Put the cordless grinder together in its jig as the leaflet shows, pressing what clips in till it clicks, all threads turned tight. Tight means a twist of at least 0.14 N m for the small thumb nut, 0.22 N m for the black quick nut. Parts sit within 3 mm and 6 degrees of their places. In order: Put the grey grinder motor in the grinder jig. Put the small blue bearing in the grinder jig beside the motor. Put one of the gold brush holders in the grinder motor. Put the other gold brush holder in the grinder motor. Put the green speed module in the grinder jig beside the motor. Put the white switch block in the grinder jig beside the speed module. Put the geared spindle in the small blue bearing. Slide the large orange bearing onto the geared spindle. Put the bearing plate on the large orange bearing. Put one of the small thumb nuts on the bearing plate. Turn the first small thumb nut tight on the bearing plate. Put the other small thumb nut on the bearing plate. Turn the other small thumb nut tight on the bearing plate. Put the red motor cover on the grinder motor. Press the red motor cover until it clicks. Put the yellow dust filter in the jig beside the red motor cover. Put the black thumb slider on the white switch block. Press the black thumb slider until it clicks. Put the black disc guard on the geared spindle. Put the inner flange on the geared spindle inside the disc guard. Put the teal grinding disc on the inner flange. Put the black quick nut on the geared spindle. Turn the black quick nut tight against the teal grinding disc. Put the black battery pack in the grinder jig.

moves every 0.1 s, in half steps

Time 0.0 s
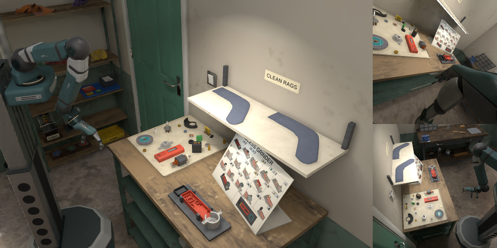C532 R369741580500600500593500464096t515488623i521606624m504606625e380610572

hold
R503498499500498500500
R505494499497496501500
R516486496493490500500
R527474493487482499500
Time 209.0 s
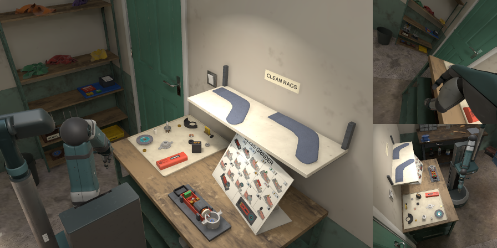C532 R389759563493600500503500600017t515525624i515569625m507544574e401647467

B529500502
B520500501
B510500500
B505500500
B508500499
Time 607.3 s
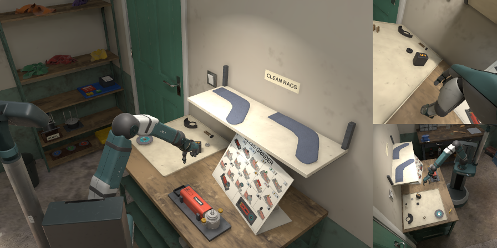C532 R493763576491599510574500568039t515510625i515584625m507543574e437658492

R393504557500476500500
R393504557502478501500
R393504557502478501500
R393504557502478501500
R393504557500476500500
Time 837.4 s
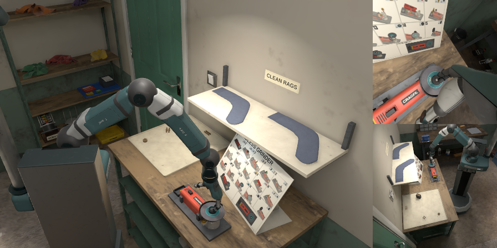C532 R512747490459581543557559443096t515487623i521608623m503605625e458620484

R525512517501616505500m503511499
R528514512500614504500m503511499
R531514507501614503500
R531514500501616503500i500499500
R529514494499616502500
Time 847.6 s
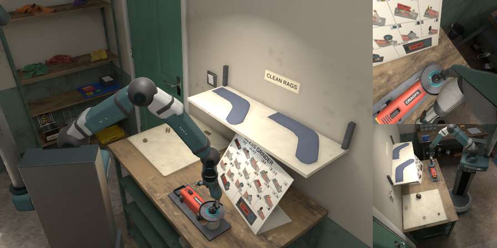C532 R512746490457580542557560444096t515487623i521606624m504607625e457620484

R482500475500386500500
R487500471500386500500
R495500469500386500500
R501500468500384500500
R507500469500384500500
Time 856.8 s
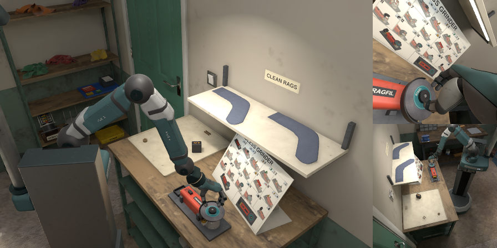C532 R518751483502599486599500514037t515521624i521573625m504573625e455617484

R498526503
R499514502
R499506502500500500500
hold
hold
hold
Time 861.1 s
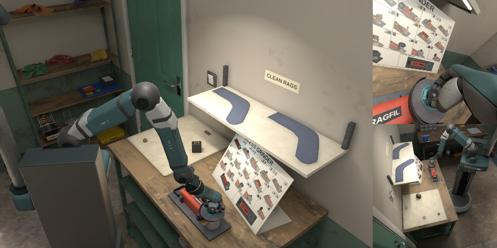C532 R519758484504599514597500474023t512529624i517565624m505568625e460623482

R495500490502504501500
hold
hold
Rt509543477
Rt507534486i502478492m500486495
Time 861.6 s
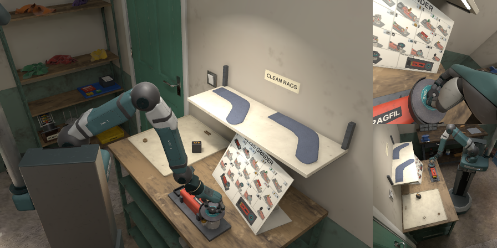C532 R519758484504599515596500473023t512529624i517565624m505568625e460623482

Rt502512497i501493498m500495499
R496500491t500499500i499501500m500501500
Rt499497500i499503500m500503500
Rt499495500i499504500m500505500
Rt501491500i500508500m500508500
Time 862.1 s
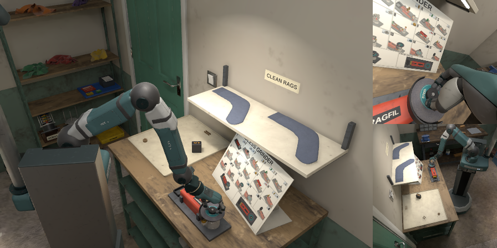C532 R519758483504599515596500472031t513525624i518570625m505571625e460623482

Ri502508500m499508500
Rt502496500i502505500m499507500
Rt501500500i502499500m499505500
Ri502497500m499504501
Rt501501500
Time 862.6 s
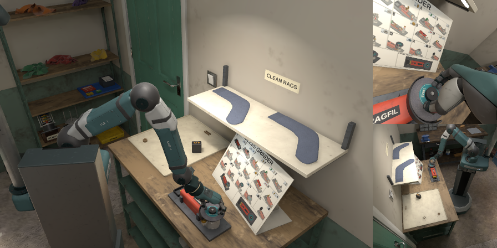C532 R519758483504599515596500472043t514519624i520575625m504579625e460623482

Rm500501501
hold
Rm500500501
R499498502m500500501
R499496502m500499501
R501490503
R502484501m500496499
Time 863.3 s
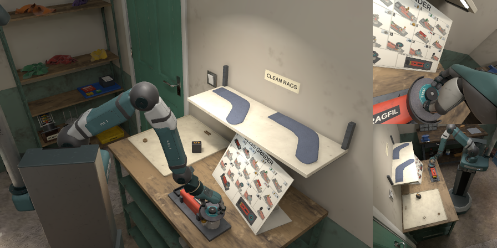C532 R519757483504599515596501472042t515519624i521574625m504578626e459622482

R500486500m500496499
R500490500
R500496500497496501500
R499498502493490500500
R500500504486480501500
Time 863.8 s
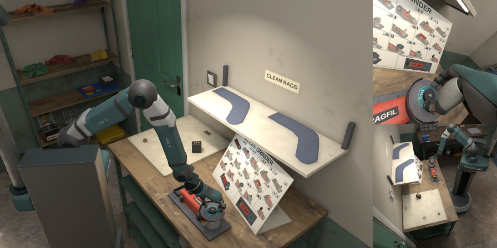C532 R519755483504599514596500473040t515519624i521574625m504575625e458621482

R500500504480472502500
R500500504476466502500
R500500504474464501500
R500500504474464501500
R500500504477468500500
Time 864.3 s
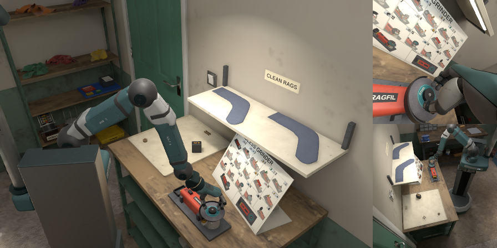C532 R518755483501600493600499503040t515519624i521574625m504575625e458620484

R500500504483476501500
R501500503490486501500
R502502501496494500500
R500506500
R499512502
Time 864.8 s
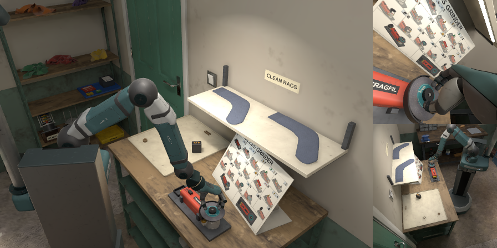C532 R518756483503599485599500516040t515519624i521574625m504575625e458621484

R499516502
R500514500
R498508499
R498504499
Rt500504500i500495500m500495500
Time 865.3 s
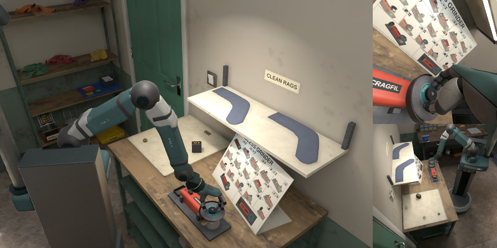C532 R518758483503599485599500515040t515519624i521574625m504575625e459623484

hold
Rt500504500m500495500
Rt500504500i500495500m500495500
Ri500495500m500495500
Rt500503500i500495500m501500500
Rt500499500i500494500m500501500
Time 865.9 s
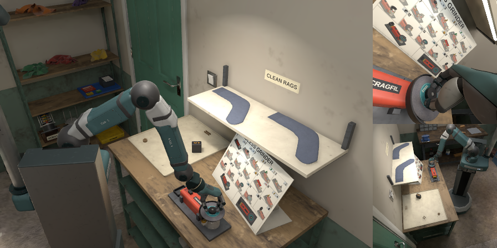C532 R519758483503599485599499515029t515524624i521568626m504568626e459623484

Rt500508499i500494499m500496499
Rt502526492i499483494m500489496
Rt505541482i499473488m501484494
Rt506544477i499470486m501483493
Rt505544477i498470486m501483493
Rt504543478i497470486m501482493
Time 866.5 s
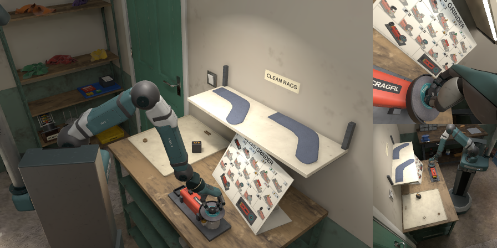C532 R519758483503599485599500515021t520530623i520566625m504567625e459623484

R499500497506508501500t499539480i500469486
R500500496514518504500
R500500496517524503500
R499500495518526501500
R498500492519526500500
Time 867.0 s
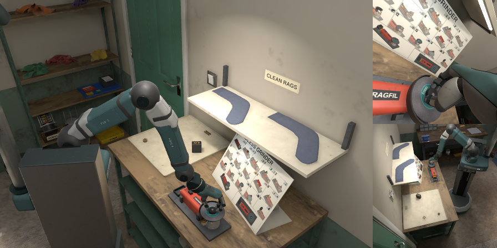C532 R519758484500600495600500501021t518530623i521564625m505567625e459623484

R498500492519528500500t500541479i499471487
R498500492519528500500
R498500492519528500500
R498500492518526497500i497473488m500480492
R498500492516524496500
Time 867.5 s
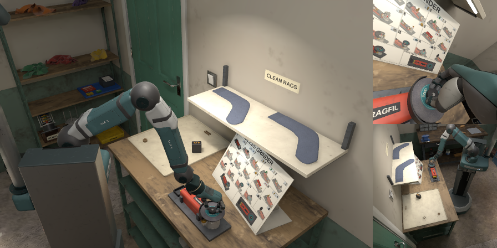C532 R519758484501600509598500481021t514529623i523563625m505568625e460623483

R498500492511516497500
hold
R496500491502504501500t508542479
hold
Rt506533486i498480491m499484494
Rt502512497i499493498m500494499
Rt500499500i500501500m500501500
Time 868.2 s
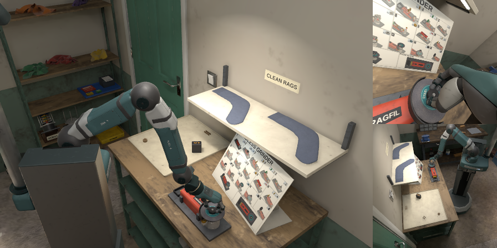C532 R519758484505599515596500472022t512528624i522563625m505568625e460623482

Rt500497500i500503500m501503500
Rt499496500i500504500m500505500
R499502497t500491500i499508500m499509500
Rt502492500i498508499m499510500
R500500500t502496500i498507499m498509500
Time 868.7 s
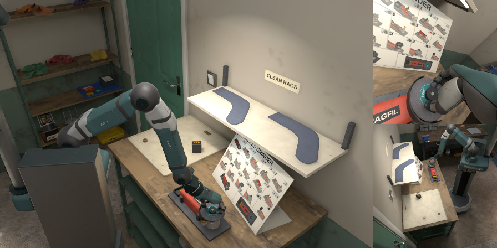C532 R519758483504599515596500472039t513520624i522573625m505575625e460623482

Rt502500500i499502500m498507500
Ri500499500
hold
Rm500500501
hold
Rm501499501
Rm501498500
R499498502
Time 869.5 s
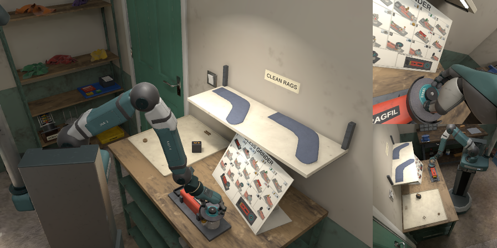C532 R519758483504599515596500472043t515520624i521574625m504580625e459623482

R499494502m500497500
R502486501m500497500
R502480501500500500500m500495500
R500482500
R499486502
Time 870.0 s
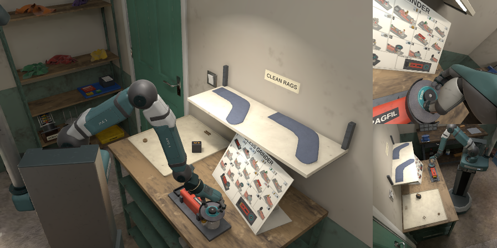C532 R519755483504599515596500472040t515520624i521574625m504575625e458621482

R500488500
R505486499
R521482496
R544480494
R570488489499500502500
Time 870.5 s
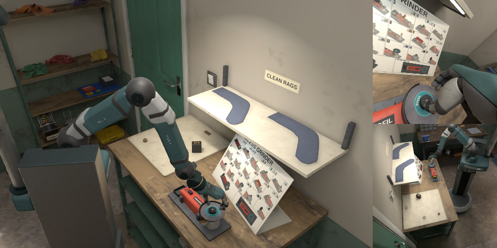C532 R521751482504599515596500472040t515520624i521574625m504574625e456619482

R585500486497498501500
R587506485
R573506488
R547504491
R525502494
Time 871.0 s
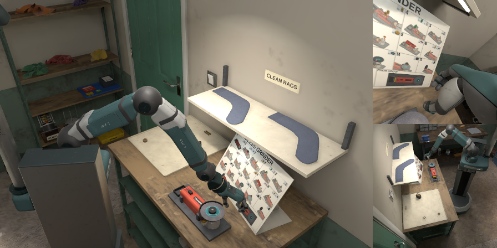C532 R541751479503599514596501472040t515520624i521574625m504574625e462627481

R509500496
hold
R500500500
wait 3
Rt500499501i500501501m500499500
Rt500493502i499509502m500491497
Rt500482502i497520502m501478480
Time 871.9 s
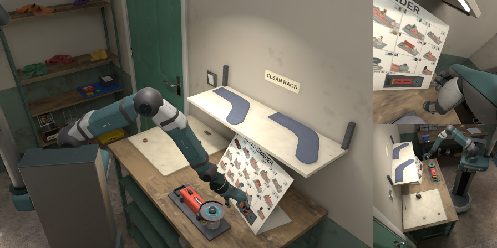C532 R543752479504599514596500472042t515518625i521577626m504572625e462628481

Rt500474499i495527498m502472460
Rt501476497i496522496m502480455
Rm501492471
Rm500498490
Rm500500496
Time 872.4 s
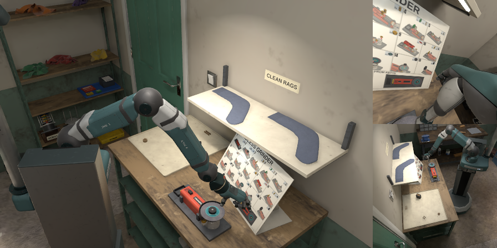C532 R543752479504599514596500472071t515489623i516605624m506543577e462628481

hold
hold
B500500501
B500500508
B500500522
R499500502 B500500538
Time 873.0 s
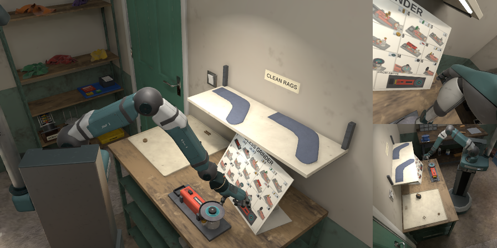C532 R543752482504599514597500474072t515488623i516606623m506544574e462628482

B500500552
R499500502 B500500563
B500500571
R499500502 B500500576
B500500578
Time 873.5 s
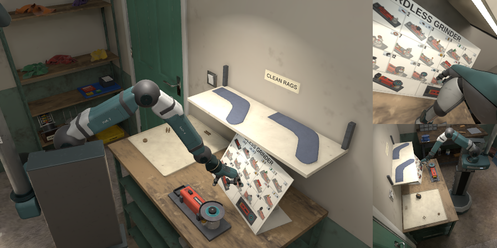C532 R536752516500599514600500497072t515488623i516606623m506544574e458628498

B500500576
B500500571
B500500562
B500500552
B500500539
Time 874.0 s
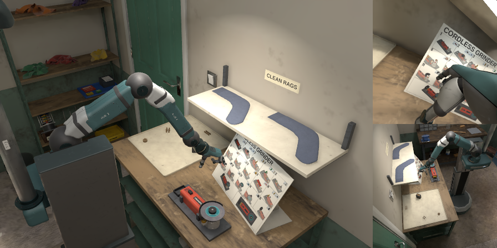C532 R523752548497599514598500519072t515488623i516606623m506544574e450628514

R501500498 B500500524
hold
R501500498
hold
hold
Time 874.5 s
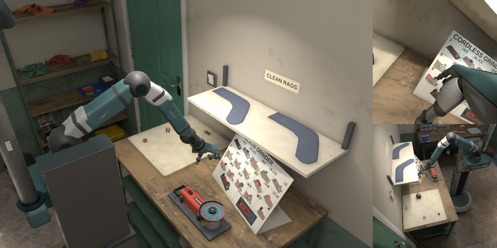C532 R519752555496599514597500525072t515488623i516606623m506544574e448628516

R500498500
hold
hold
hold
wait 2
B504500500
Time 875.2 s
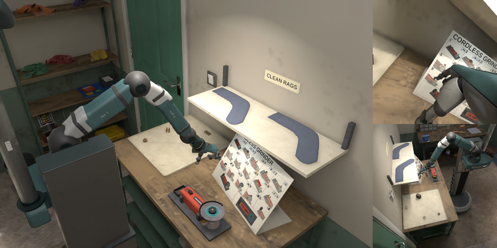C532 R519751555496599514597500524072t515488623i516606623m506544574e448627516

B512500500
B521500500
B531500500
B539500500
B548500500
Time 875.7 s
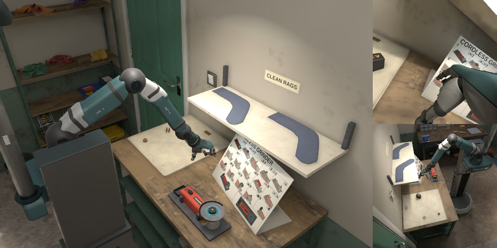C532 R512751565496599514597500524072t515488623i516606623m506544574e441627526

B555500500
B561500500
B565500500
B570500500
B573500500
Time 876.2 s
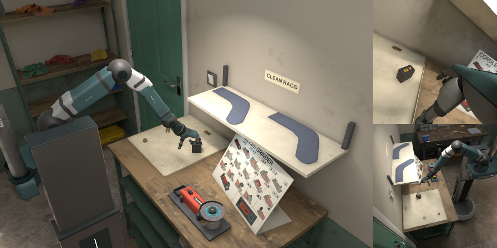C532 R494751590496599514597500524072t515488623i516606623m506544574e423627552

B574500500
B575500500
B574500500
B571500500
B568500500
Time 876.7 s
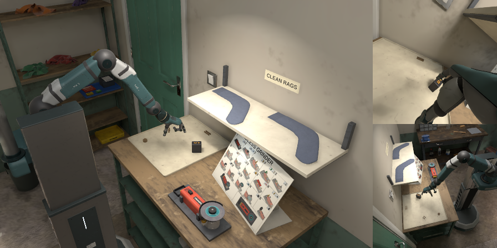C532 R472751621497599514597500524072t515488623i516606623m506544574e402627582

B563500499
B558500499
B551500500
B543500500
B534500500
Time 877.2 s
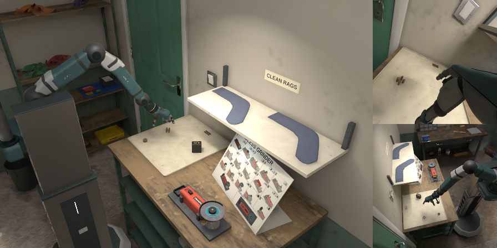C532 R457751643497599514597500524072t515488623i516606623m506544574e385627605

B525500500
B516500500
B507500499
B502500490
B500500473
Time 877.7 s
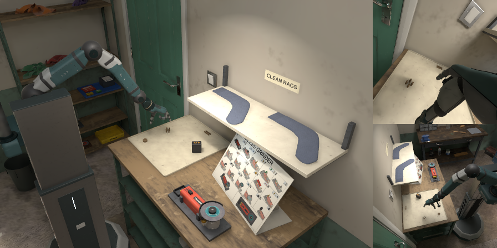C532 R452751649497599514597500524072t515488623i516606623m506544574e381627611

R501500498 B500500453
R500500500 B500500440
R501500498 B500500435
B500500439
R500500500500500500500 B500500450
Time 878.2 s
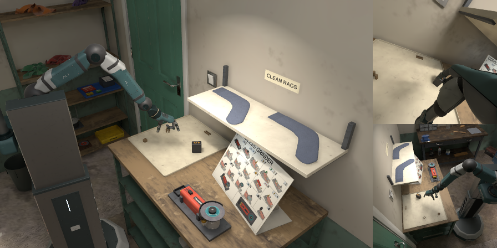C532 R466751622499599514600500504072t515488623i516606623m506544574e389628598

B500500468
R499500502
R498500503
hold
hold
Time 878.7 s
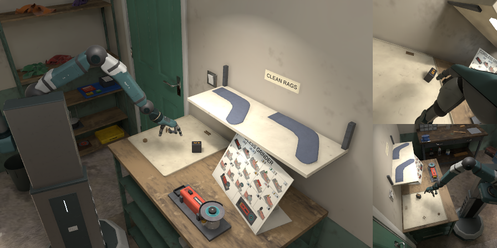C532 R469752614500599514600500499072t515488623i516606623m506544574e390628595

hold
hold
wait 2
R504502500t500513501i500485502
R515504502t500510502i500488503
R535510505t500524503i500475503m500500498
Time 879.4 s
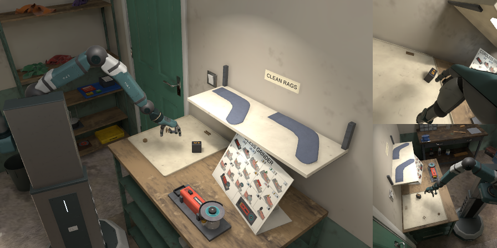C532 R470752615500599514600500499057t516497624i516595626m506544574e391628595

R557516506t499505500i499495500m500500501
R579524508i499501499m500500501
R591528508t500496498i500505498m500500501
R595528509501502498500t500504500i500496500
R594526510501502498500t502525499i502474498m500500497
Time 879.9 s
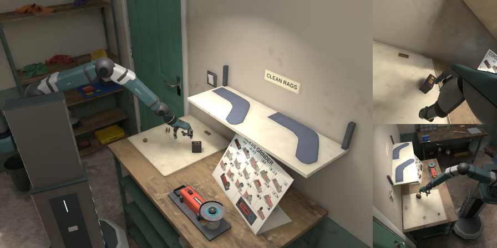C532 R487757616500599514600501498048t515503624i515589625m506544574e398645596

R585524510t500501500i500501500m500500499
R573522507i500507500m500500501
R549514504i499514500
R525508501m500500501
R509502501
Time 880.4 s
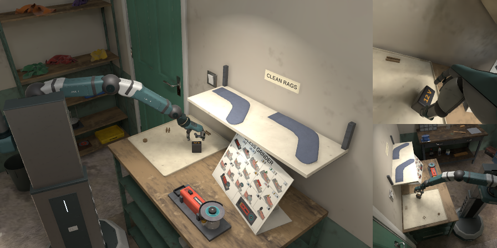C532 R504762618500599514600501497045t515506624i515588626m506544574e401665596

hold
hold
hold
R500498500
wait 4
R500504500
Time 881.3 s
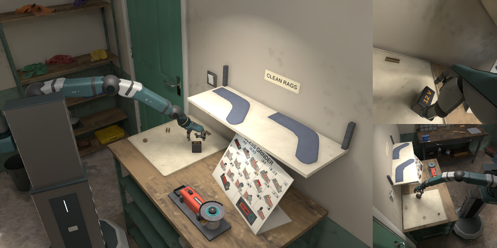C532 R505762618500599514600500497046t515505624i515588625m506544574e401665596

R500512500
R500524500500498500500
R499532502
R499534502
R500528500
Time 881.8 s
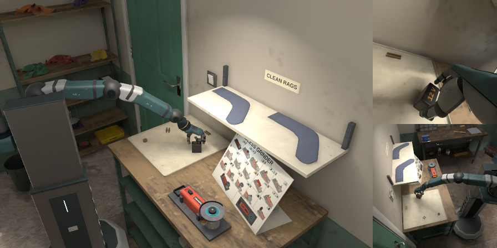C532 R505769618500599514600500498046t515505624i515588625m506544574e401671596

R500520500500500500500
R500514500
R500506500
hold
hold
hold
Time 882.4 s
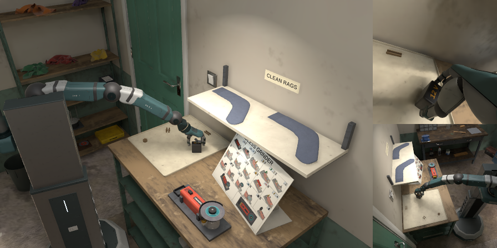C532 R505771618500599514600500498046t515505624i515588625m506544574e401675596

Rt500506500i500495500
hold
Ri500495500
Rt500504500i500495500
Rt500504500i500495500
Ri500495500
Rt500503500i500501500
Ri500496500
Rt501511499i501487499m500500497
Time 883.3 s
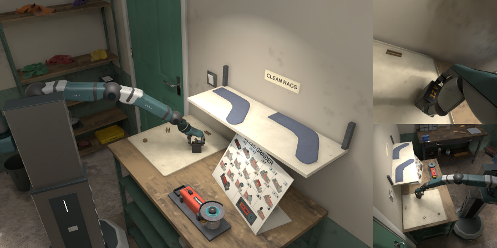C532 R505771618500599514600500498034t515513624i515581626m506544574e401675596

Rt501518498i502479497
Rt501520497i502478496m500500497
Rt501522496i502478496m500500497
R500496500i502478496m500500497
R500490500m500500497
R496476502m500500497
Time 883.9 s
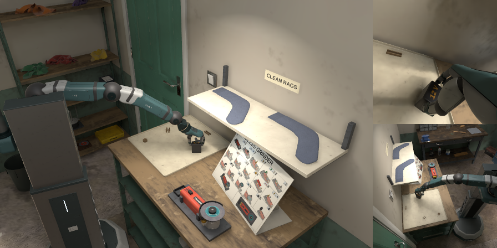C532 R505771618500599514600500498032t515514624i515579625m506544569e401674596

R489456503500498500500
R467450508t502522496m500500497
R438460514500496500500
R413476520500494500500m500500497
R402486522500492500500
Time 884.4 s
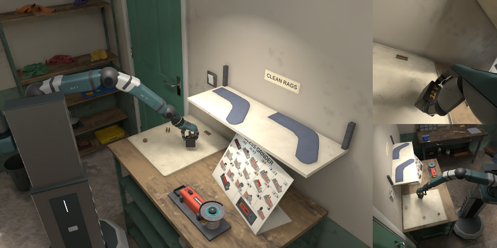C532 R494762621501599514600499501032t515514624i515579625m506544565e399653598

R397494524499492502500
R396496525501492503500m500501499
R394496524501492503500
R395494527501492503500
R395496527499490502500
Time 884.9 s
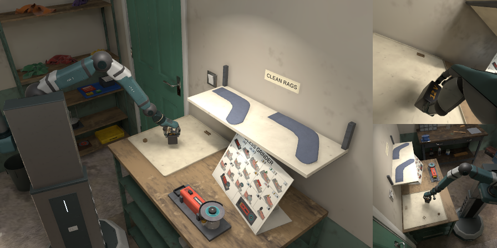C532 R467761627499599514600500507033t515514624i515579625m506545563e393636602

R397496527500490500500
R401496524500490500500
R411496523501492503500
R430498518501492503500
R459498513
